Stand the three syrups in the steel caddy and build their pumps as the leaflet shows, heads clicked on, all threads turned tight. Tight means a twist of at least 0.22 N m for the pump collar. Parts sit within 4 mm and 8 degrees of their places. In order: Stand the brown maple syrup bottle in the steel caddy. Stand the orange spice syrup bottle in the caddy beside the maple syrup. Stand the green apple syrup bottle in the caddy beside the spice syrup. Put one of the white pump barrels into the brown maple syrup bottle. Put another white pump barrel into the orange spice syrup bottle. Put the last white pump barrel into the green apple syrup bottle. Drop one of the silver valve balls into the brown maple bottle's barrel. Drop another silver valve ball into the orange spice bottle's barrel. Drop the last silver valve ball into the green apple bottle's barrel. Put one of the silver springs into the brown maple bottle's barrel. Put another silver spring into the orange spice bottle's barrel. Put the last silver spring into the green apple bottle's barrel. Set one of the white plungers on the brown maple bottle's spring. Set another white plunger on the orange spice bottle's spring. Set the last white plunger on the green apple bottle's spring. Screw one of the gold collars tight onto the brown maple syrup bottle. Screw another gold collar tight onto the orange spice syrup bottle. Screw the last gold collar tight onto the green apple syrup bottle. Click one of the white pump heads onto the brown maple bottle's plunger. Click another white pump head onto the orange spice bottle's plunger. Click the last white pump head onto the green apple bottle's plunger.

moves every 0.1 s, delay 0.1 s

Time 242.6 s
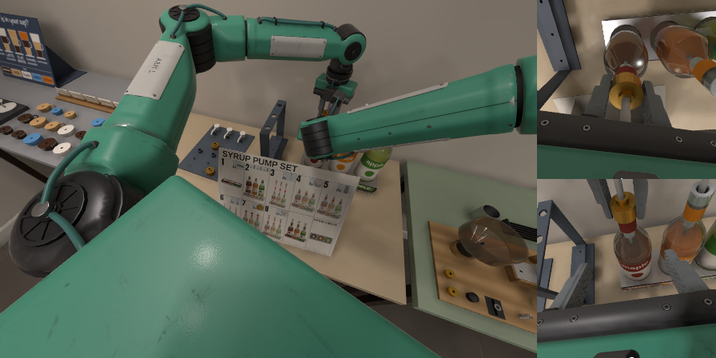C556 R541602366526559576595500468090e589515281 L549605386500600499570500429037e458541368 E535554

L500500499501554499500e501506501
L500500499501553499500
L500500499501554499500e502505501
L500500499501554499500
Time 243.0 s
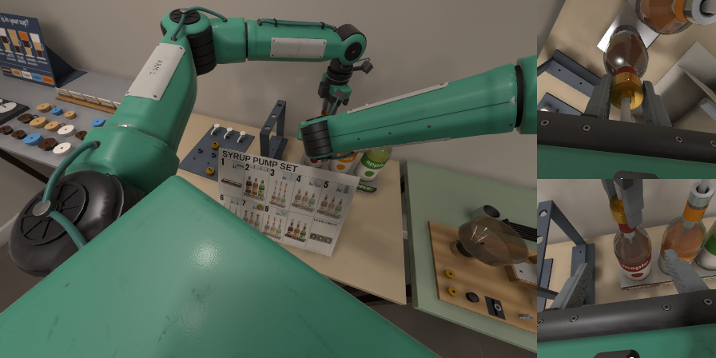C555 R541602366526559577595500468090e589515281 L549606386500600500496500400037e458544368 E535554

L500500499501553499500e500503500
L500500499501553499500
L500500499501553499500
L501500499501549499500e500503500
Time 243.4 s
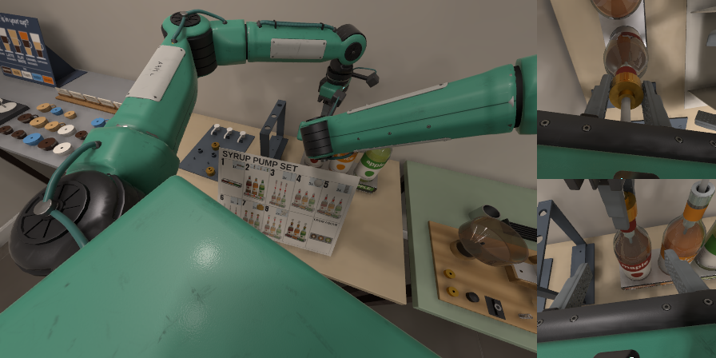C555 R541602366526559577595500468090e589515281 L548605386499600500425499434037e458545368 E535554

L501500499501531499500
hold
L500500500500502498500
hold
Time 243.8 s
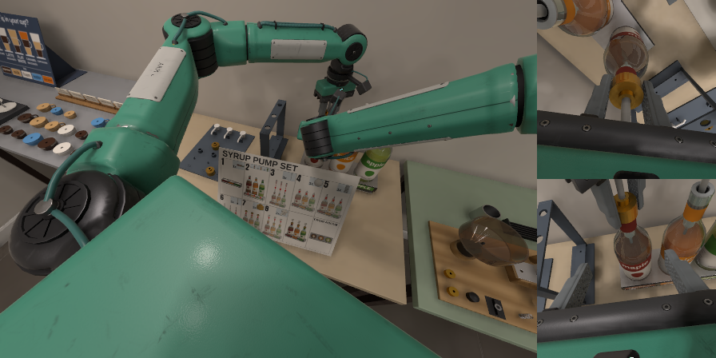C555 R541601366526559577595500468090e589515281 L549605386499600500406499467037e458545368 E535554

hold
hold
L502497499
L501492499
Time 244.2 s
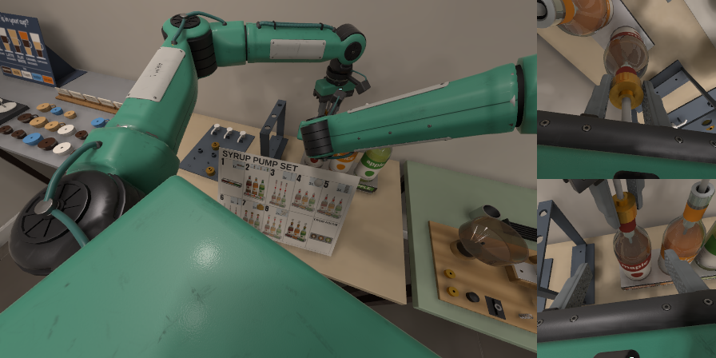C555 R541601366526559577595500468090e589515281 L548605386499600499405499467037e458545368 E535554

L501483499
L501472498
L501462496
L501454497
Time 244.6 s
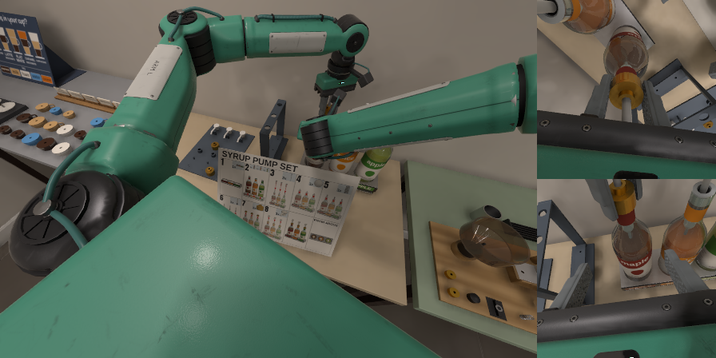C556 R541601366526559576595500468090e589514280 L548597386500600499406500467037e457542367 E535554

L501454498e505481497
L500458498e504482497
L500466498501500500500e504487497
L500471498e505489497
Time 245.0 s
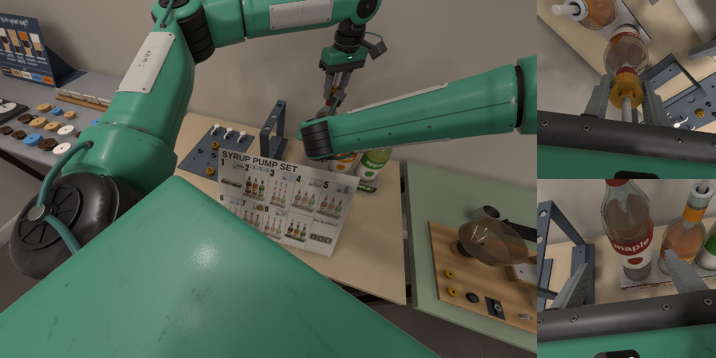C556 R541602366526559576595500468090e589515281 L548582386500600500406500467036e458535366 E535554

L500477498e504493498
L500484498e505496499
L500490498e504497499
Le503498499
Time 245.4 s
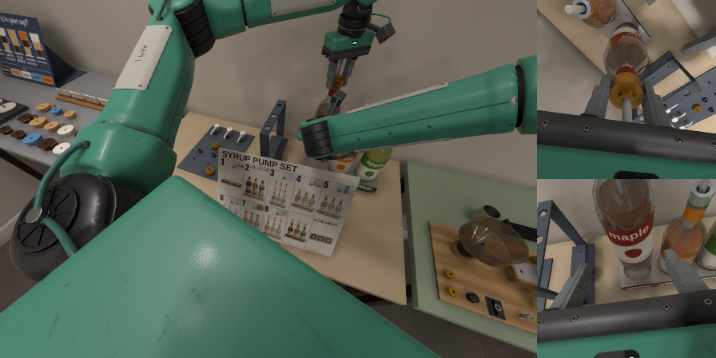C556 R541602366526559576595500468090e589515281 L548577386500600500406500467036e459532366 E535554

hold
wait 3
L500494497
hold
hold
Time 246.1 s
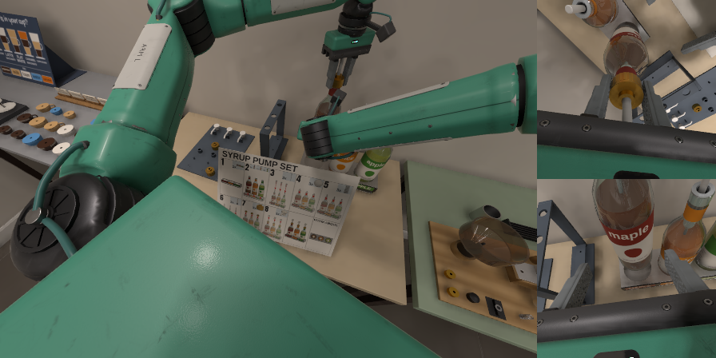C556 R541602366526559576595500468090e589515280 L548576386500600500406500467036e458532365 E535554

R503499503
R506499510
R511499520
R514499526
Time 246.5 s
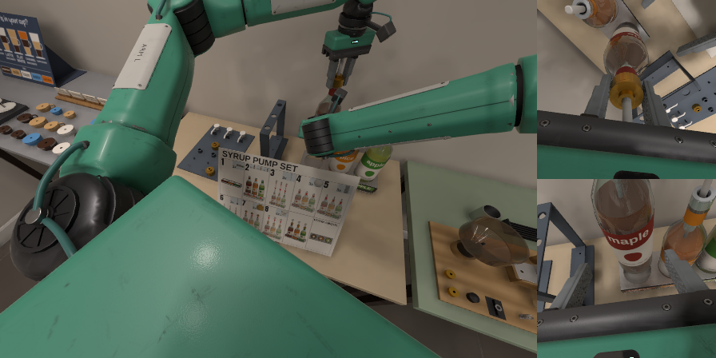C556 R543602369526559576595500468090e590516281 L548576386500600500406500467036e458532366 E535554

R513499525
R510498520
R507498514
R506499512
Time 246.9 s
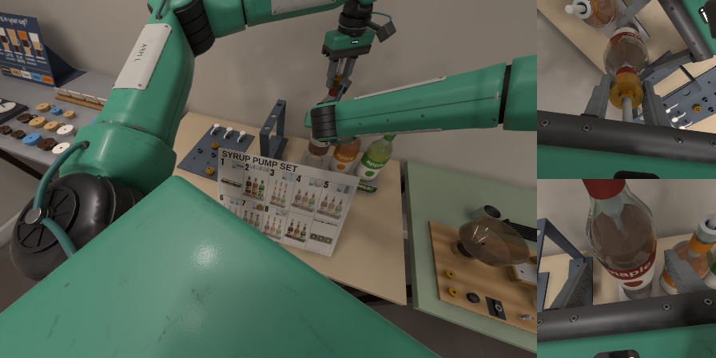C556 R548602380526559576595500468090e590519282 L548576386500600500406500467036e458532365 E535554

R505499512e502514505
R505498512e507519505
R505498510e506517504 L500494498
R504498508
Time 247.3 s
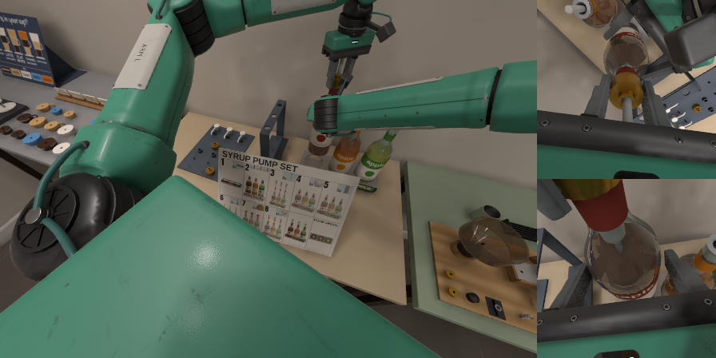C556 R550602387526559576595500468090e592525284 L548577386500600500406500467036e458532365 E535554

R502498503
R500498500
R500498498
hold
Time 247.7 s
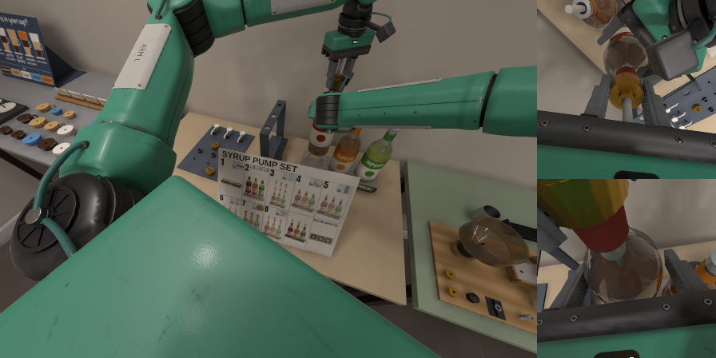C556 R551602389526559576595500468090e592526284 L548576386500600500406500467036e458532365 E535554

hold
hold
hold
R500497497
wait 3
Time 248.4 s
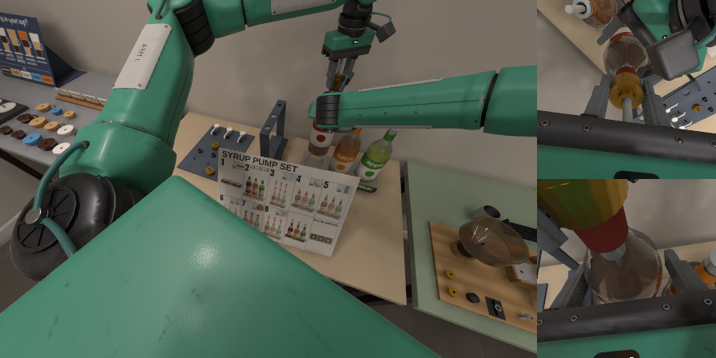C556 R551602388526559576595500468090e592526284 L548577386500600500406500467036e458532365 E535554

R500499498500501500460
R500499498500501500460
R500498498500500500460
R500498498501500500490
R501498498501500500490
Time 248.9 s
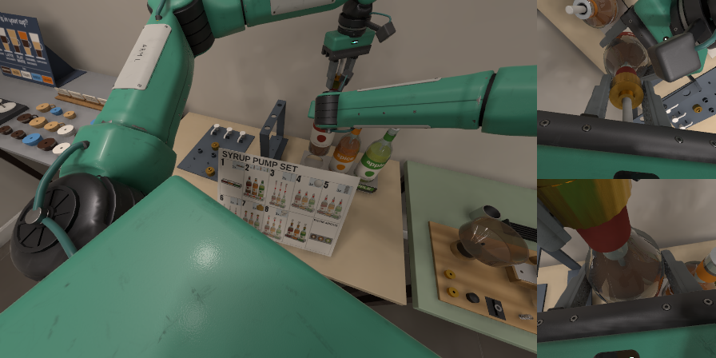C556 R551602389526559576594500467082e591526284 L548576386501600500406501467037e458532365 E535554

R501498497500500500490
L500494497500511500500
R500498498 L499495498501531500500
L499496498501544500500e504505501
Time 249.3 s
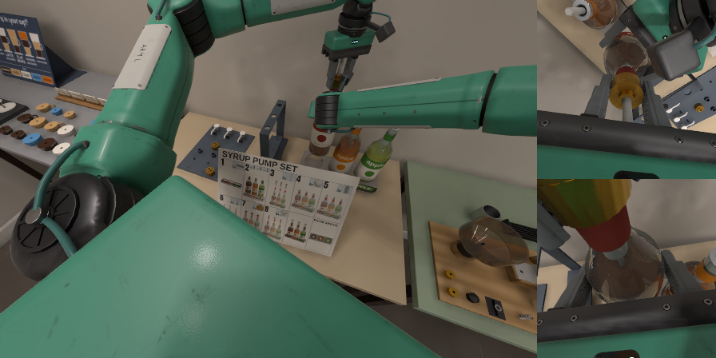C556 R551602388527559576594500467082e591526284 L549576386501600500402501480037e458533366 E535554

L500496498501548500500e503502500
L500496497501549500500e503502500
L500496497501549500500e505506501
L499497497501550500500e504506501
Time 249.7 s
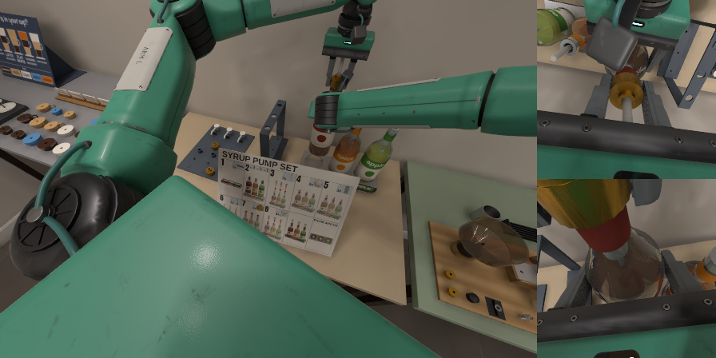C556 R551602388528559576594500466083e591526284 L548577386501600500413501549037e458535366 E535554

L500497498500551500500
L500498498500540500500e505505501
L500498497501519500500
hold
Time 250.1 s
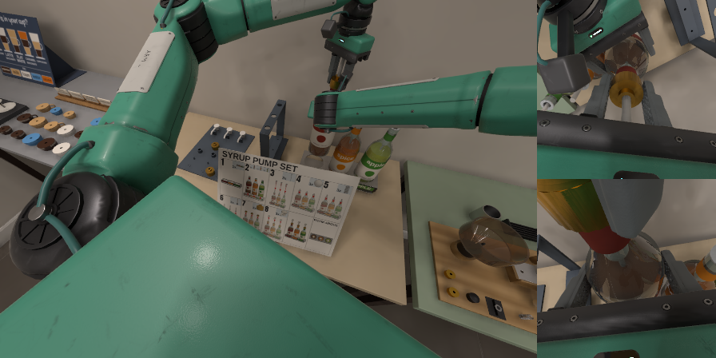C556 R551603389528560575594500466082e591526284 L548577386500600500457500590037e459536366 E535554

hold
hold
R500495498501499500510 L500498498
R500495498501499500508
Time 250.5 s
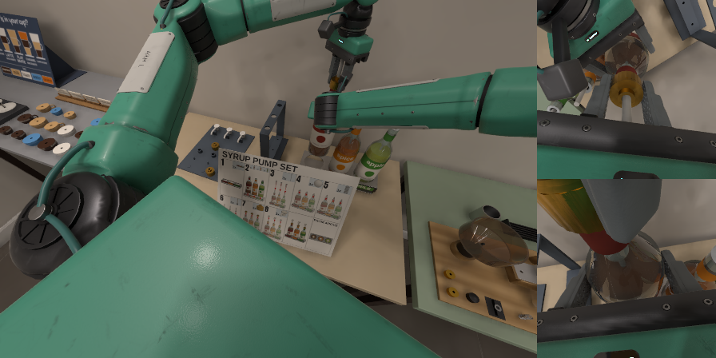C556 R551602389527559576594500466088e591526284 L548577386500600500458500591037e459536366 E535554

hold
hold
R498500494
R496500488
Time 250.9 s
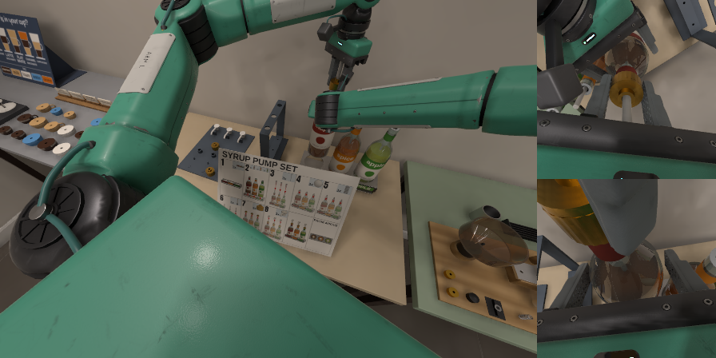C556 R551602388527559576594500467090e591526284 L548578386500600500458500591037e459537366 E535554

R494498479
R490498468
R487499461
R487498461
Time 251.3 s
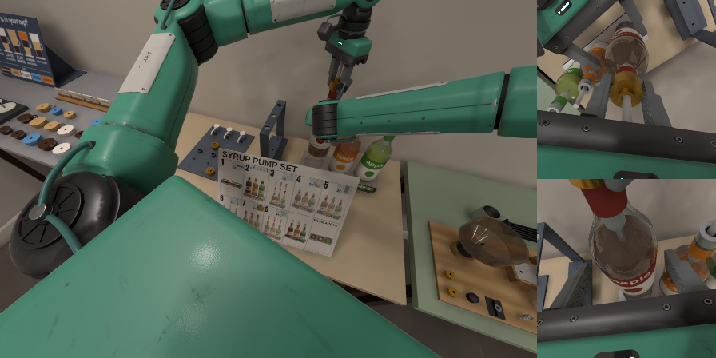C556 R547602376527559576594500467090e594522282 L548578386500600500458500591037e459537366 E535554

R488498466
R492499476
R496499486
R499499493
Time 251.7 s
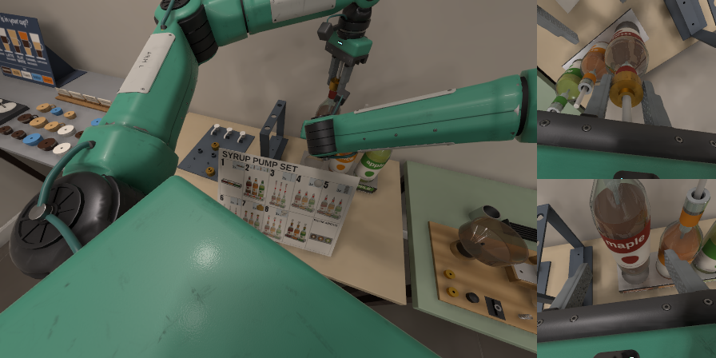C556 R543602366527559576594500467090e595519280 L548578386500600500458500591037e459537366 E535554

hold
hold
L498500496500498500500
L496508496500495500500e497505501
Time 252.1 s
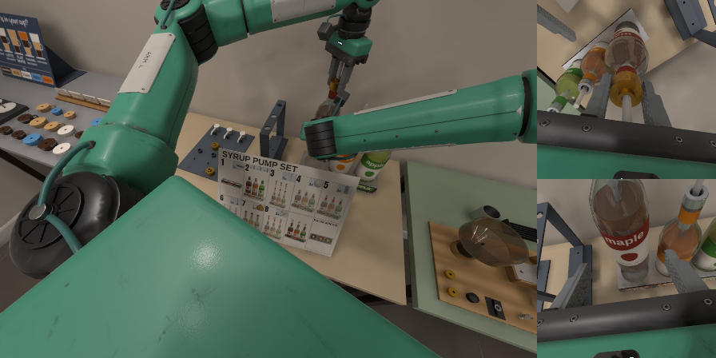C556 R543602366527559576594500467090e594519280 L548579386500600500457500590037e458537367 E535554

L496519497e498511502
L499526498e499514502
L500524497e502513502
L500515497e502508501
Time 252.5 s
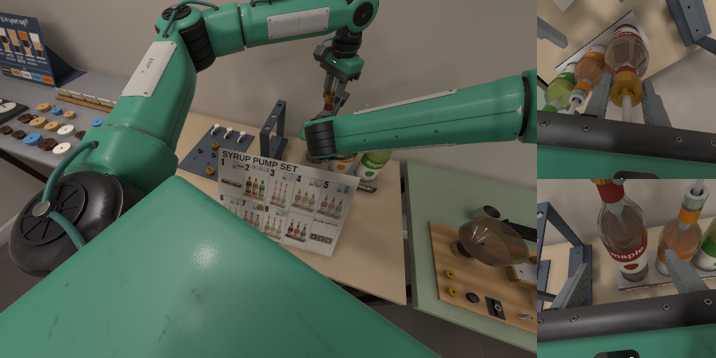C556 R543602366527559576594500467090e595519280 L547591385500600500454500589037e457543367 E535554

L500508497e501504500
L500505498e502504500
L500506499500500500500e502506500
Re499500501 L500508499e503507500
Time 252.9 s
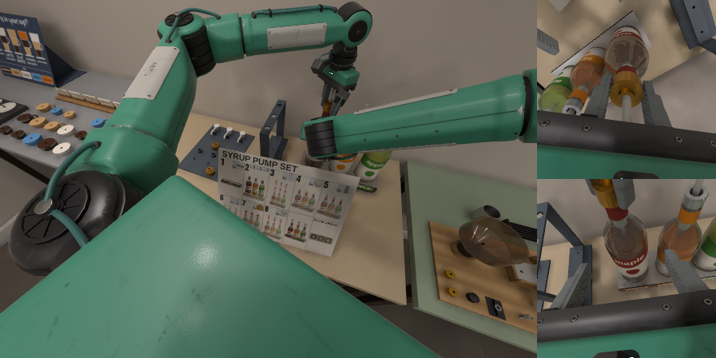C556 R543601366527559576594500467090e595519280 L547596385500600500454500589037e456544368 E535554

L501503498e503503500
Le504500500
hold
hold
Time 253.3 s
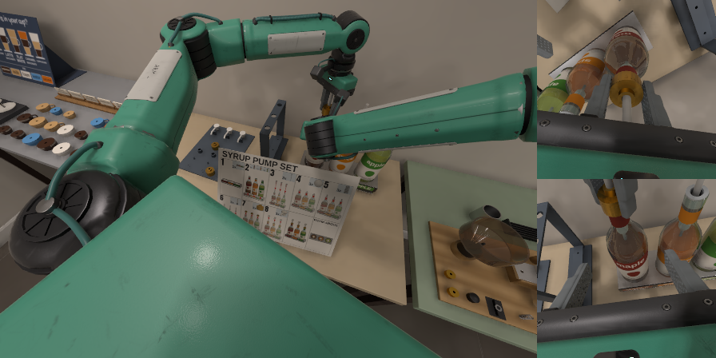C556 R543602366527559576594500467090e594519280 L548599385500600500454500589037e457546368 E535554

hold
hold
L500500499
L500505499
L500506499
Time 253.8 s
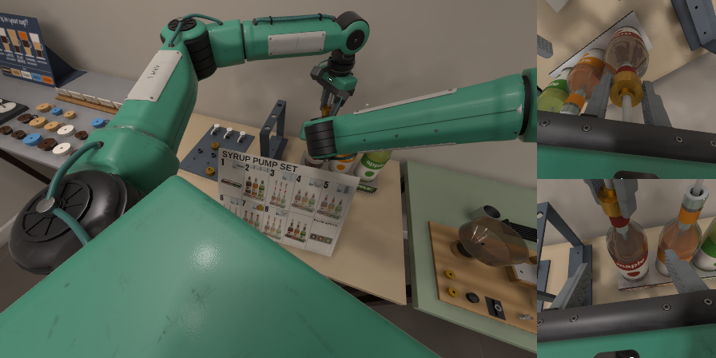C556 R543602366527559576594500467090e594519280 L548601386500600500454500589037e457547368 E535554

L501504499
L501501498
L501498498
hold
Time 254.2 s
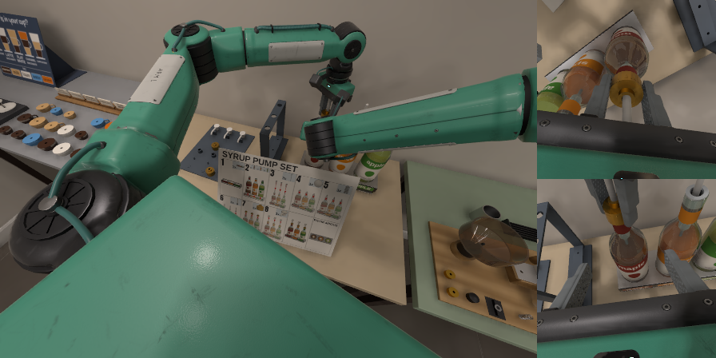C556 R543602366527559576594500467090e594519280 L548605386500600500454500589037e457549368 E535554

hold
L500499497500500500517
hold
L499499498
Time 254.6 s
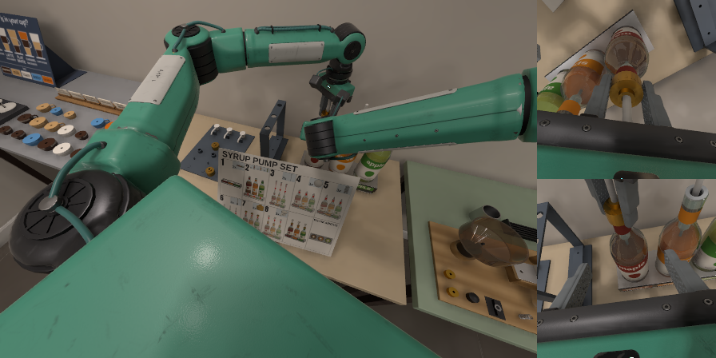C556 R543602366527559576594500467090e594519281 L548605386500600500454500589051e457549368 E535554

hold
R501499499 L500500499
R506499497 L500494498e501495499
R514499494 L500486498
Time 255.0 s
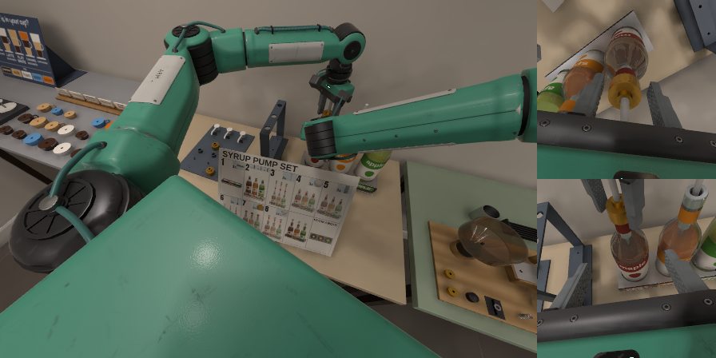C556 R543602366527559576594500467090e595519280 L548605386500600499454501589054e457548368 E535554

R526498489 L500475498
R537498485 L499468498500499500500
R542499483e532495479 L494474497500496500500
R540499484e530496479 L487486494500492500500
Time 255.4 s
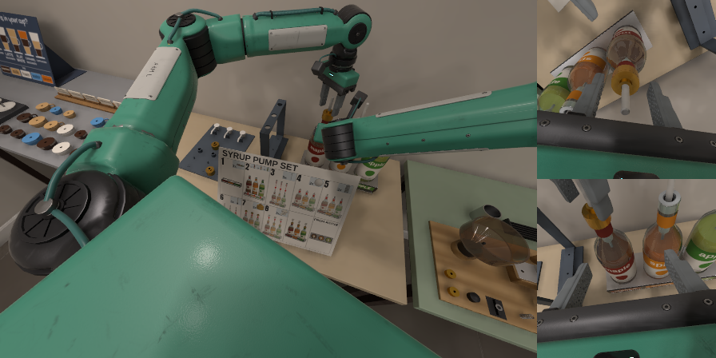C556 R556601361527559576594500467090e606516273 L547593386500600499453501588054e456543368 E535554

R529499489e522498483 L476500491500487500500
R517500493e513500490 L467512489500482500500
R508499496500500500500e506500495 L458519487500476500500
L453521485500473500500
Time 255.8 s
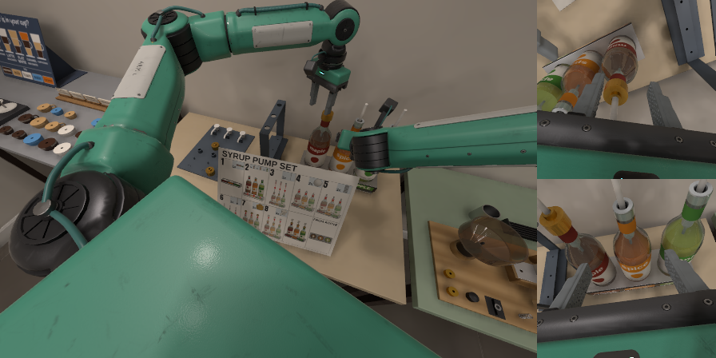C555 R567602358526559576594500467090e613516267 L536596382500600500434500575054e441545368 E535554

L451523483499472501500
L451523483499471501500
L451523483499471501500
L451523484500471500500e452508484
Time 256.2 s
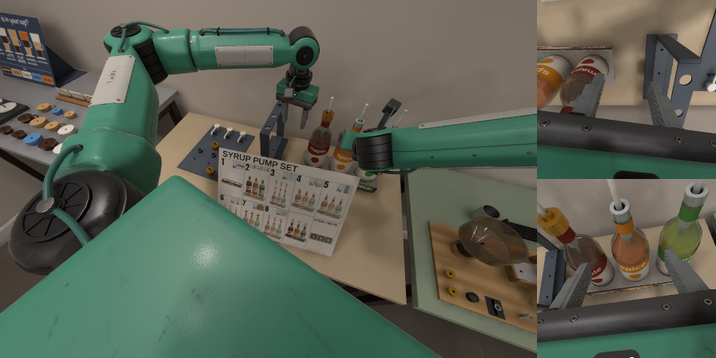C556 R568602357526559576594500467090e613516267 L514607376500600500408500540054e420550364 E535554

L451524487500470500500
L450524491499469501500
L449525497499468501500
L451525504500468500500
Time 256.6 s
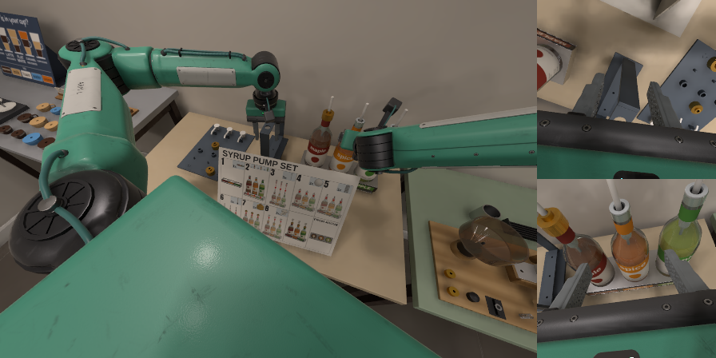C555 R568601358526559576594500467090e613516267 L492617371500600500400500494054e399554354 E535554

L453526512500468500500
L454526519500467500500
L458525526500469501500
L460525531500469501500e487501489
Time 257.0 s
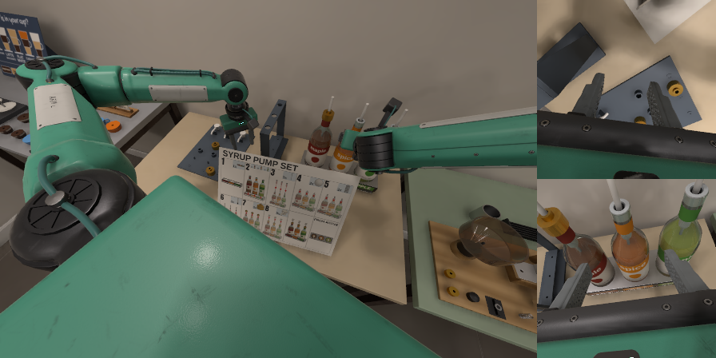C555 R568601358526559576594500467090e614516267 L472629378501600500415501448054e386557344 E535554

L464524534500470500500e493501493
L465522537500471500500e496501497
L465522537500471500500
L465522538500471500500
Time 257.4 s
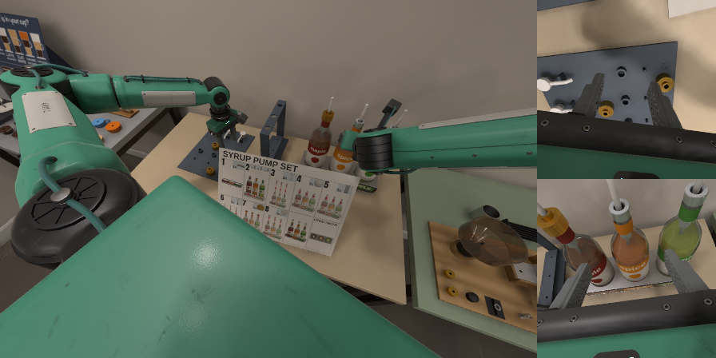C555 R568602358526559576594500467090e614516267 L455641393500600499447500415054e383558342 E535554

L466522537500472500500
L467521535501473501500
L472518530501477501500
L478514524501481500500
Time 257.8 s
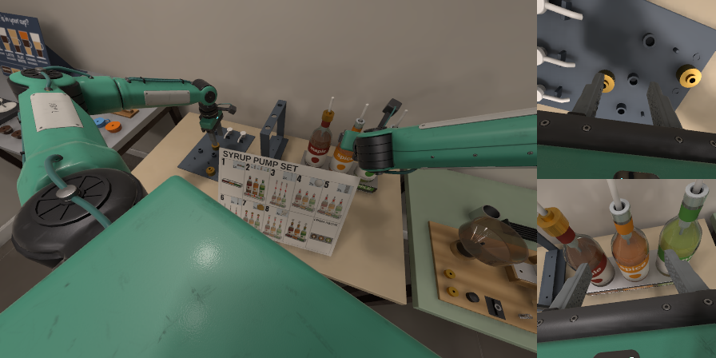C556 R568602358526559576594500467090e614516267 L440651409500600499486499401054e386561344 E535554

L485509516501487500500
L491504510501492500500
L496501503
L499499500
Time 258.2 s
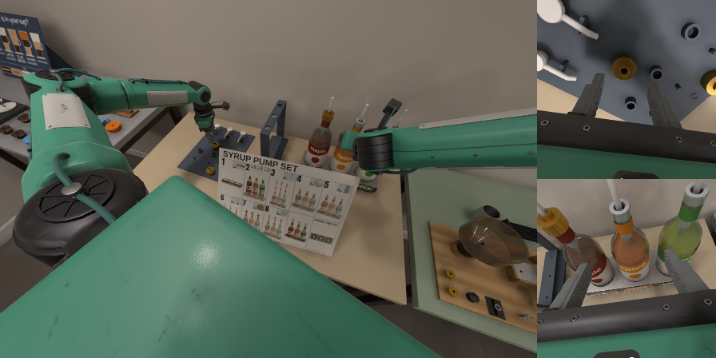C556 R568602357526559576594500467090e614516267 L434655416500600500504500400054e387562345 E535554

hold
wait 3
L501499499
R500500499 L501499500
hold
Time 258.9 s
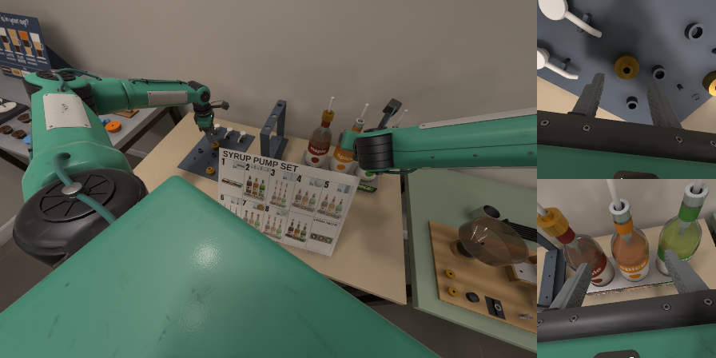C555 R568602358526559576594500467090e614516267 L434655416500600500504500400054e388562345 E535554

hold
hold
L501506498
L502514498
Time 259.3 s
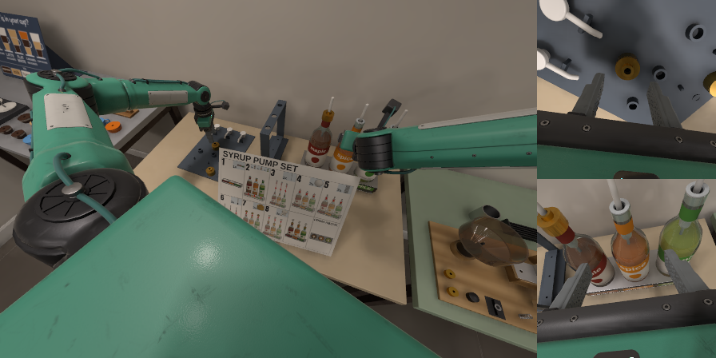C555 R568602358526559576594500467090e614516267 L434656416500600500504500400054e388562346 E535554

L502518498e509503507
L501518498
L500517499
L500516498
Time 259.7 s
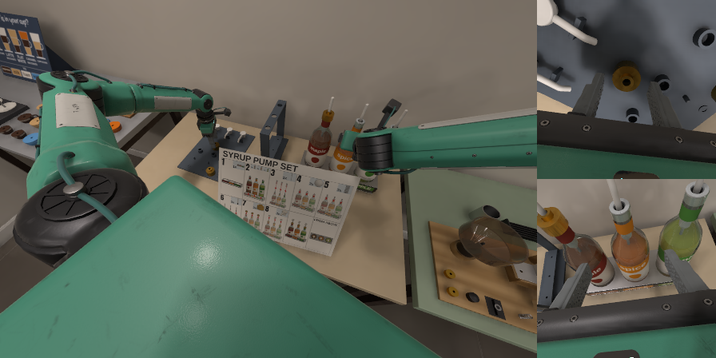C556 R568602358526559576594500467090e614516267 L435665416500600500504500400054e391564348 E535554

L500516499
L500515499
L500509498
L500502499
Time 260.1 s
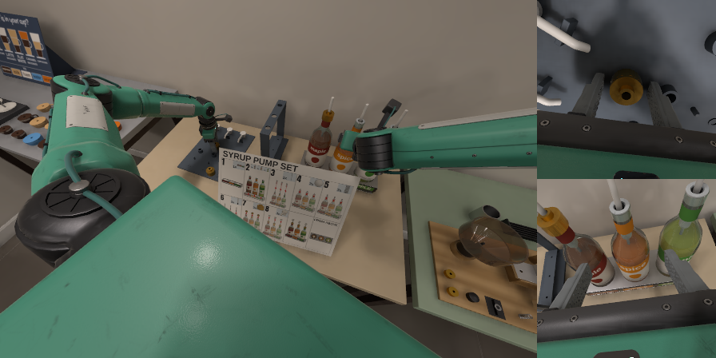C556 R568602358526559576594500467090e614516267 L435671416500600500503500400054e393566349 E535554

L500498499
hold
hold
hold
L500499499500500500460
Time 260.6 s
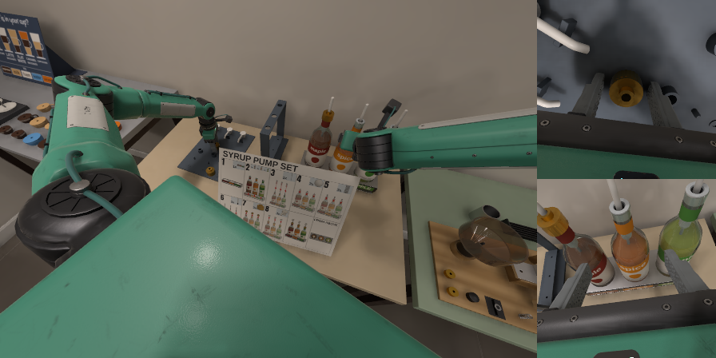C556 R568602358526559576594500467090e614516267 L435671416500600500503500400054e393566349 E535554

L500499499500500500460
L500498499500500500460
L500498499500500500464
hold
hold
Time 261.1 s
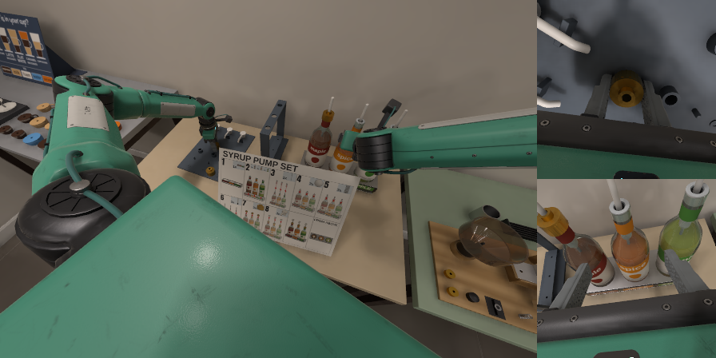C556 R568602358526559576594500467090e614516267 L435671416500600500503500400036e393566349 E535554

L500495498
L500488498
R501498499 L501476499
L502463499500499500500
L504451498500497500500
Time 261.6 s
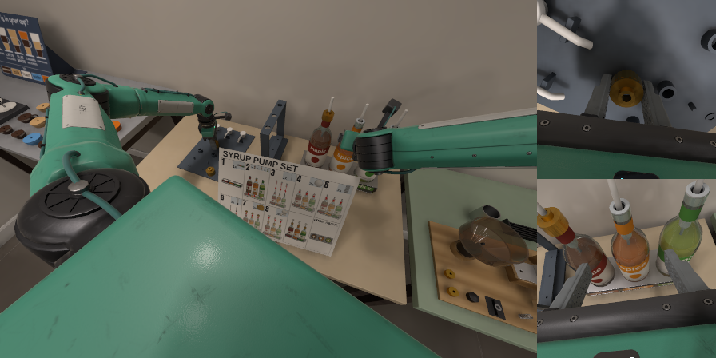C556 R568602358526559576594500467090e614516267 L435664416500600500504500400036e390563347 E535554

R500499498 L508443496500495500500
L512441495499493500500e493485496
L516441494499491500500
L523444493499487501500
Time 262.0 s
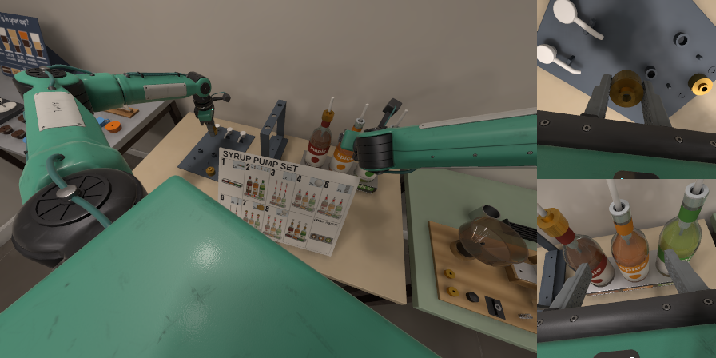C555 R568602358526559576594500467090e614516267 L439640415501600500513500401036e385558343 E535554

L529445491500483501500
L535449489500480500500
L540454487499476500500
L545461486499473500500
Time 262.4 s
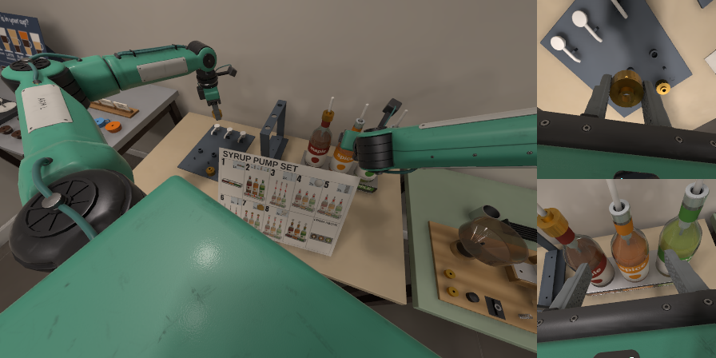C555 R568602358526559576594500467090e614516267 L452618411500600500539500408036e388554346 E535554

L549468485499471500500
L552472484499469500500e529488520
L554476483500468500500
R500499498 L555477483500467499500
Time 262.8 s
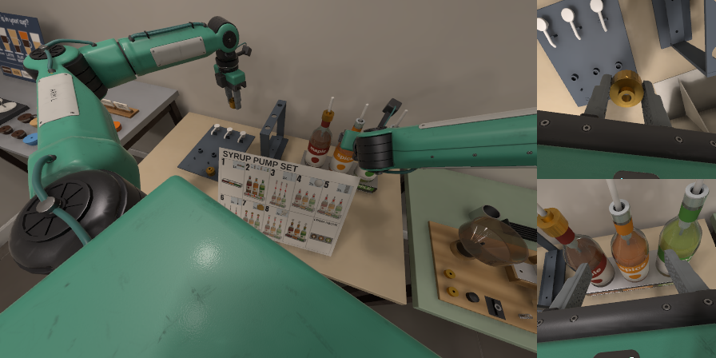C556 R568602358526559576594500467090e614516267 L474604406499600500576500435036e400550354 E535554

L555479482499467499500
L555479483499467500500
L555479483500466500500e542487517
L555479483500466500500e544486515
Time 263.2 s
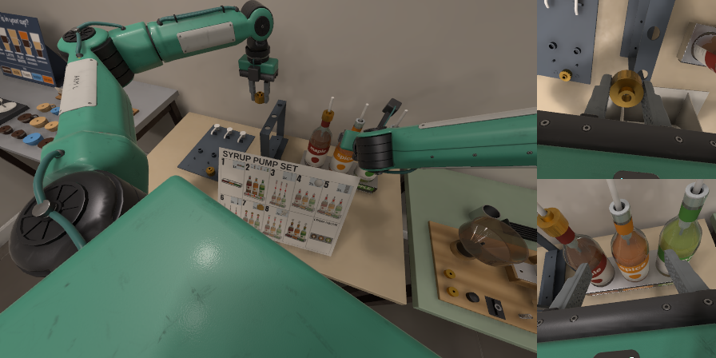C556 R568602358526559576594500467090e613516267 L498595399499600500598500479036e416545362 E535554

L556478482500467500500e547486513
L555479483500467500500e549488511
L554479483500467499500e549487508
L554480483500467499500e550486505
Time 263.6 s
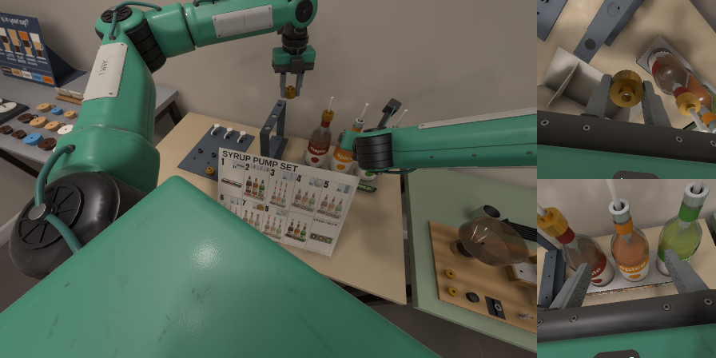C556 R568602358526559576594500467090e613516267 L522587392499600500595501530036e437539366 E535554

L555479483500466500500e554486502
L555479483500467500500e554484498
L556479482500467500500
L551481484501469500500
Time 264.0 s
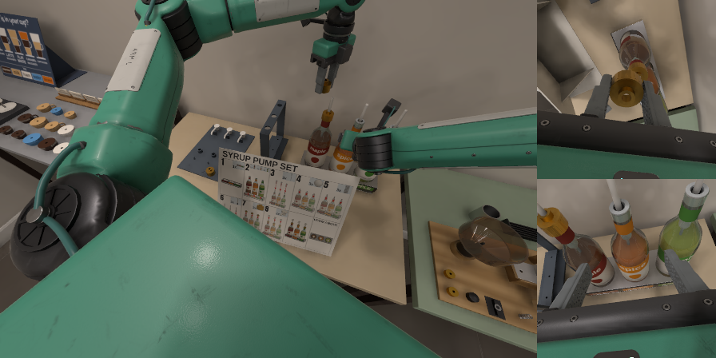C556 R568602358526559576594500467090e613516267 L546578385499600499569501572036e460532366 E535554

L547484485501471499500
L537495488500477499500
L527510491500483500500
L515519494500490500500
